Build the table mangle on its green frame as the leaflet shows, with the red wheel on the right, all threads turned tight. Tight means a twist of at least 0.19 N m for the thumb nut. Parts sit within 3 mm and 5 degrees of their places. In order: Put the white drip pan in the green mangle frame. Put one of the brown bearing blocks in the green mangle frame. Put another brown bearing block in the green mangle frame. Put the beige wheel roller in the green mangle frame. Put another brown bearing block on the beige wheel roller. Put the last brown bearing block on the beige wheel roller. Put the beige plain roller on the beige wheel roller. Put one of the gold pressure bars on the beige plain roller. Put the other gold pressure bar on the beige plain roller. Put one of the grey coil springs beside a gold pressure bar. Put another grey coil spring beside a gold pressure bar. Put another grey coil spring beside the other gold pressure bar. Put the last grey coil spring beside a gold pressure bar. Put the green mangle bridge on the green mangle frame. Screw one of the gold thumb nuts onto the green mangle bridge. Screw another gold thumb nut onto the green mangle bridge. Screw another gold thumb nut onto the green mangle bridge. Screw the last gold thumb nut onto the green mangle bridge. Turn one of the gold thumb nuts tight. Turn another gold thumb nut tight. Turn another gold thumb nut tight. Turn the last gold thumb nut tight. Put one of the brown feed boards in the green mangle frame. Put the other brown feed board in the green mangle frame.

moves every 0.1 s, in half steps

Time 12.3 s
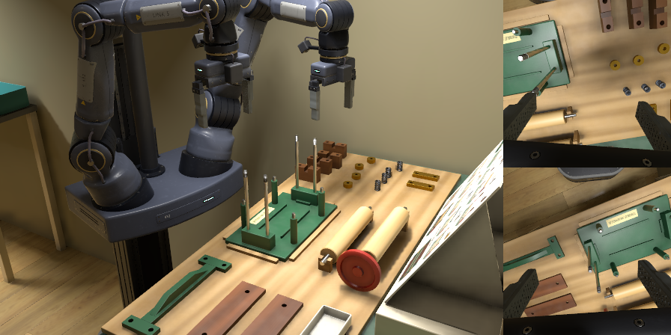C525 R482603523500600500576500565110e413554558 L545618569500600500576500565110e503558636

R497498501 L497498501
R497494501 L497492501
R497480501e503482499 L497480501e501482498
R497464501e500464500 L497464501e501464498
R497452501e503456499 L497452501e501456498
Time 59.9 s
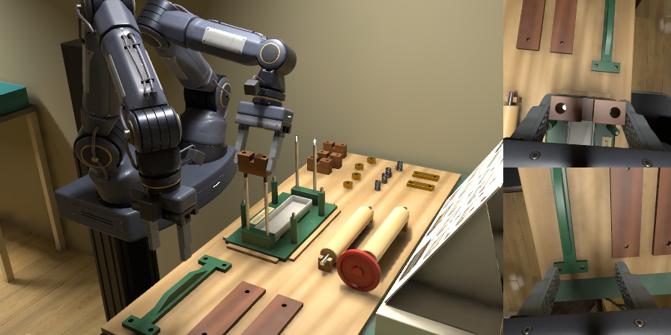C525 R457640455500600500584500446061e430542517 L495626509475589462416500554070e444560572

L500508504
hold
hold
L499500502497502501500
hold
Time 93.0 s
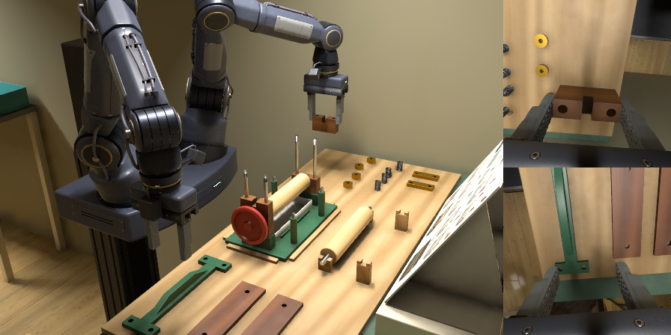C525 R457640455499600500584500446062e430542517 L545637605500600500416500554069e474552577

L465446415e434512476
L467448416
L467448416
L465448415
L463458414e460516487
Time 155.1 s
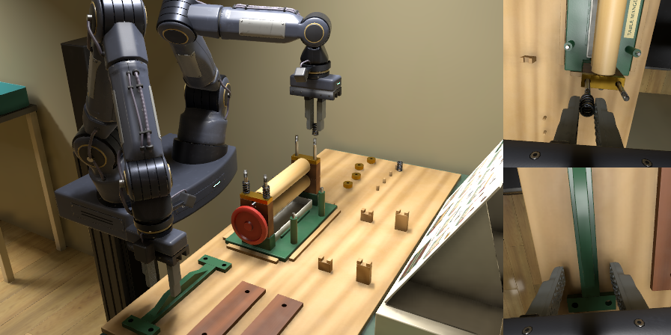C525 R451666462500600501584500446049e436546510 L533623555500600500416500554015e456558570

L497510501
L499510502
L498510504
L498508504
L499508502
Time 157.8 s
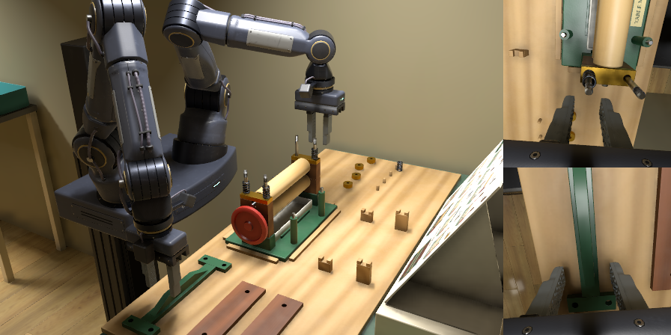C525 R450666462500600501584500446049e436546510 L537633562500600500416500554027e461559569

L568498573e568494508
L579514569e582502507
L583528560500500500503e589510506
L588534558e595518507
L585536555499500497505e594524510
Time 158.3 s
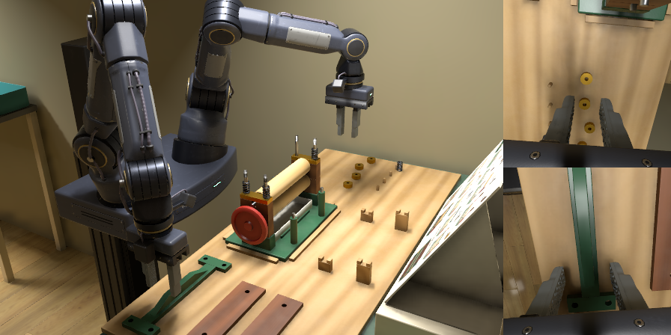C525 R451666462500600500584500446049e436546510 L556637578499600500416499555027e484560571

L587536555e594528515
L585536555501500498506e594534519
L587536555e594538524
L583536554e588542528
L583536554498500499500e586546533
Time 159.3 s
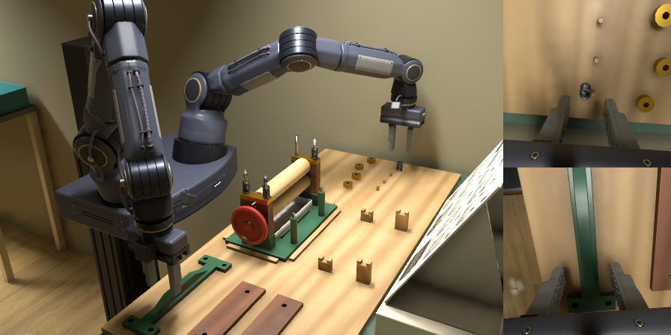C525 R451666463500600500584500446049e435546510 L598662604500600500416500554036e525582585

L501526503
hold
L498498499500500500500
L498498499
L499502502
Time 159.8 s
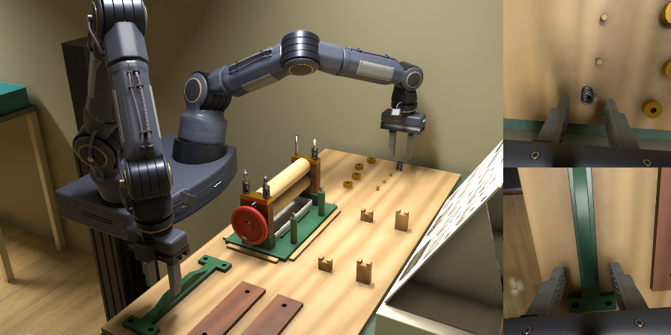C525 R451666462500600500584500446049e436546510 L599666604500600500416500554036e526584585

L499514502
L499524502
L499528502
L499526502
L497516501
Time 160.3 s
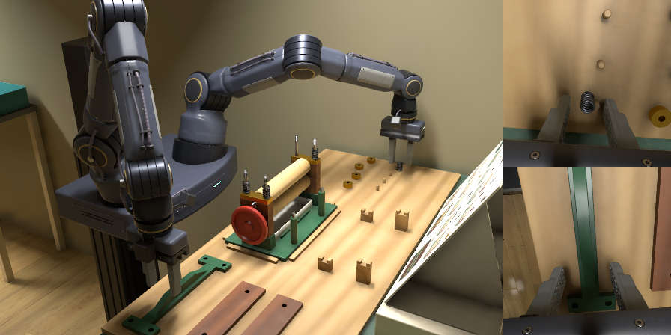C525 R451666462500600500584500446049e436546510 L599672604500600500416500555036e528586585

L497504501
hold
L499498502500500500464
hold
hold
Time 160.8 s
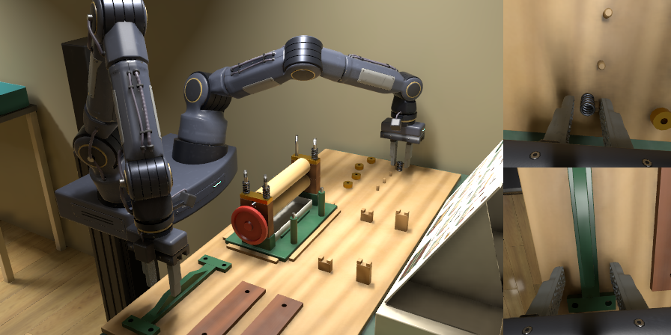C525 R451666462500600500584500446049e436546510 L599673604500600500416500554021e528587585

hold
hold
hold
L498496499
L498478499
L496454500
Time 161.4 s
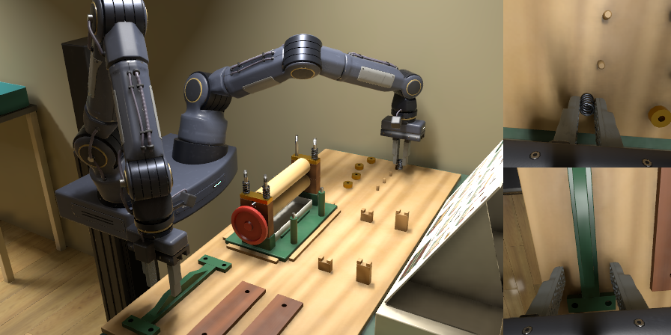C525 R451666462500600500584500446049e436546510 L599670604500600500416500554015e528586585

L486434496e479470493
L473422486
L450426474
L428436464
L416442457
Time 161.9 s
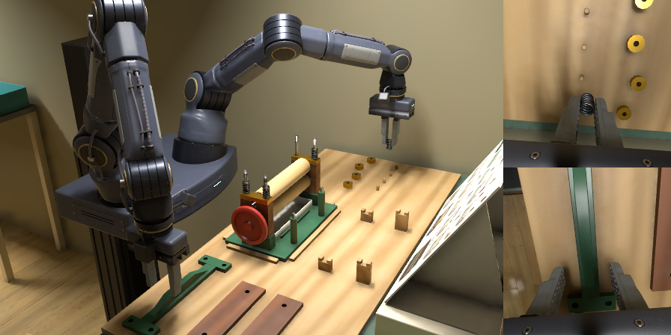C525 R451666462500600500584500446049e436546510 L587651597501600499416501554015e515573580

L413444455e416456468
L413446455
L415448454
L415446454
L414448456e411472485
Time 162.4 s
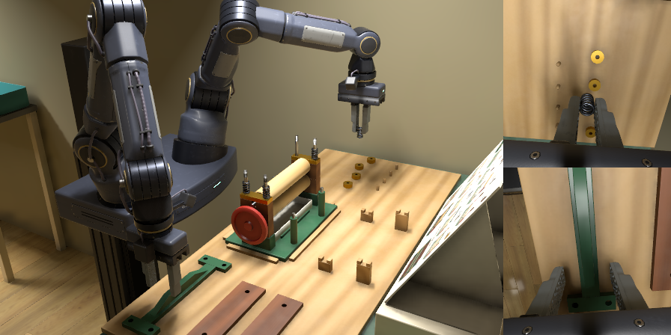C525 R451666462500600500584500446049e435546510 L563636584501600499416501555015e490560574

L413446455
L414446456
L414446456
L413448455e410490502
L411458455
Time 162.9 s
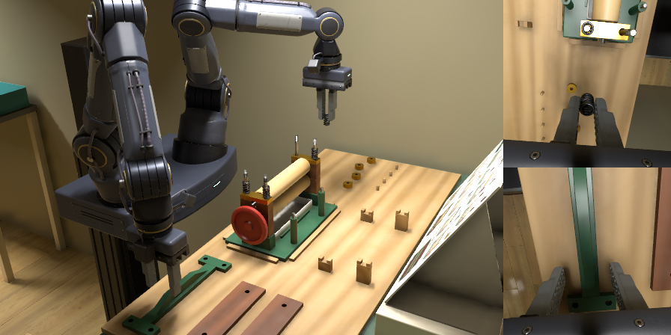C525 R451666462500600501584500446049e436546510 L542623573501600499416501554015e464554574

L411470453
L420484459
L432496466
L460512481
L482522492e485514489
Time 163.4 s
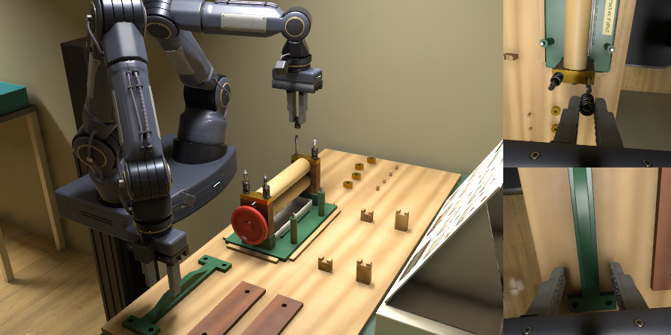C525 R450666462500600501584500446049e436546510 L523620562500600500416500554015e446555575

R501498503 L494514499
hold
L498498504500500500500
hold
L501500503
L501504503
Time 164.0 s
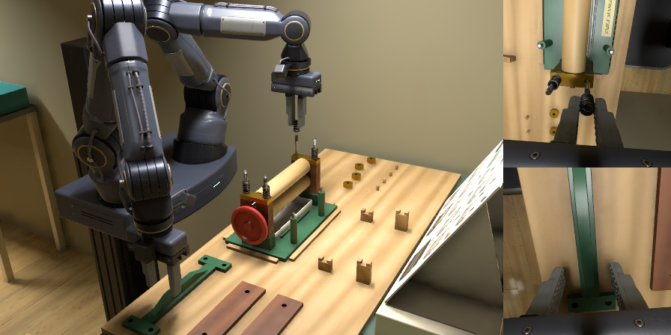C525 R451666462500600501584500446049e436546510 L522622562500600500416500554015e445557574

L500508504
L499510506
L500510504
L498510504
L498510504
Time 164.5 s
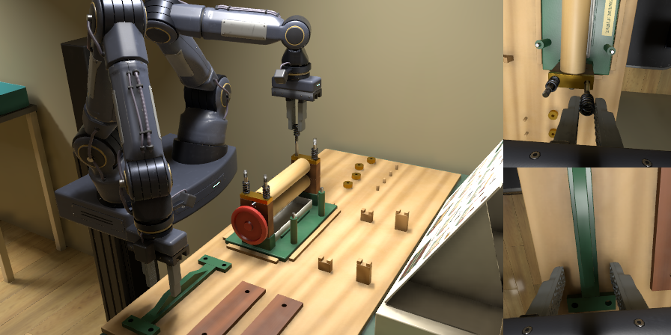C525 R451666462500600501584500446049e436546510 L522626562500600500416500554015e445557573

L499510502
hold
hold
R500500504 L498500504
R507510514497500501500 L498514504
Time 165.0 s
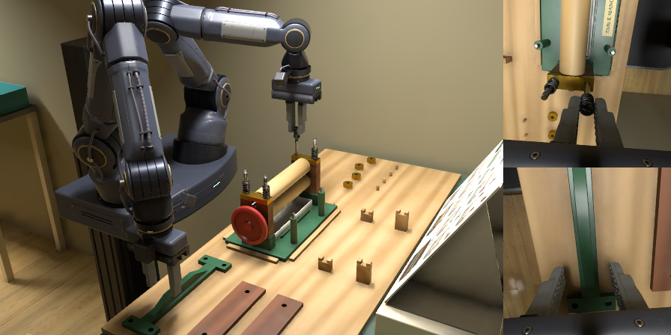C525 R451666463500600500584500446049e436546510 L522627562500600500416500554015e445558573

R514522523 L498530504
R521532533 L500542504
R523536538 L499546502
R519532532 L499534502
R512522523 L499520502
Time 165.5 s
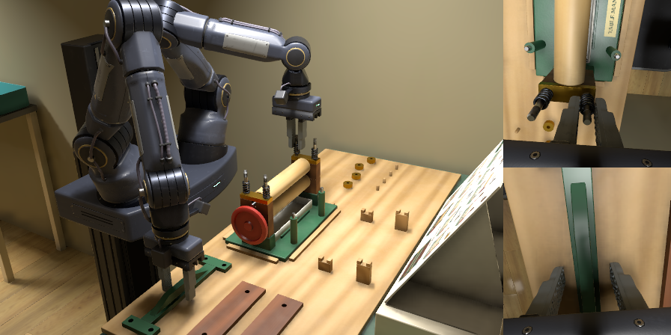C525 R456674470500600499584500446049e443549510 L522637562500600500416500554015e447560570

R503512512 L498508504
hold
hold
R501498503500500500463 L499498502500500500512
hold
hold
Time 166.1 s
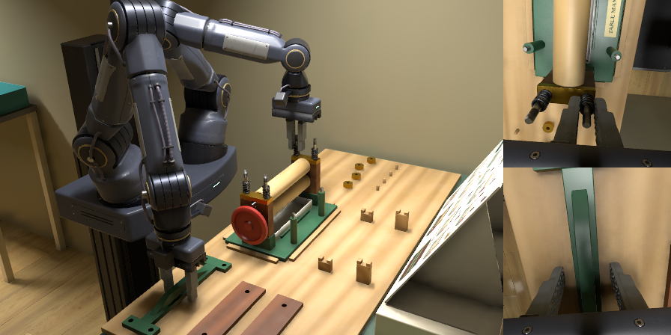C525 R457676472500600500584500446049e444550510 L522638562500600500416500554015e447560570

hold
hold
hold
hold
hold
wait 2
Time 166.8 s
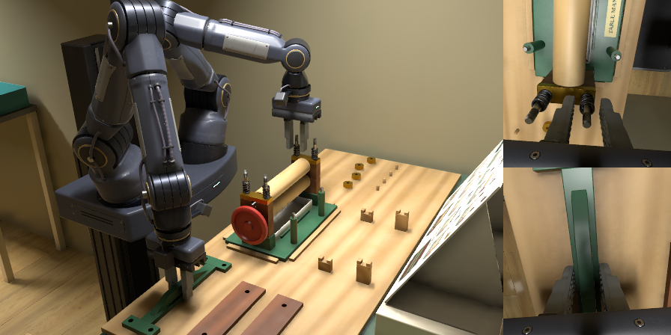C525 R457676471500600500584500446026e444550510 L522638562500600500416500554027e447560570

R497476501 L504488506
R499452502501502498500 L507478514e506496502
R503420503 L518474534e517490505
R505396509500500500500 L532478551e534484508
R511388516 L544488560
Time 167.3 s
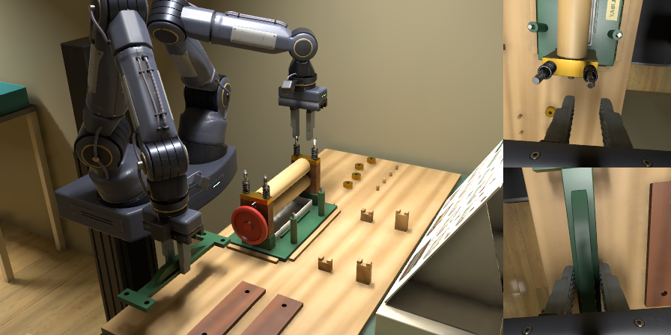C525 R457658472500600500584500445026e435543518 L528633570500600500416500554027e450558572

R515390520 L553502558500500500505
R519390521 L562524549
R519392521 L566546538500500500510
R520396524 L570560530e589522482
R523404527e454492521 L570566528500500500503e591530481
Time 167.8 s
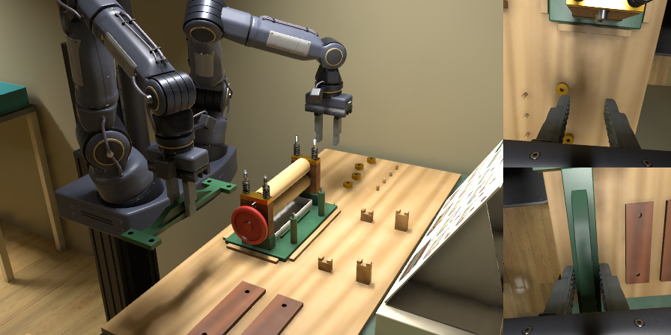C525 R462630478500600500584500445026e416536529 L546644581499600500416499554040e471558571

R532426538e478496521 L571568527e591534485
R544450550 L568568525499498497503e586536492
R555472563 L554574521e575540493
R566486579 L539578517e563542490
R571492583 L520566509
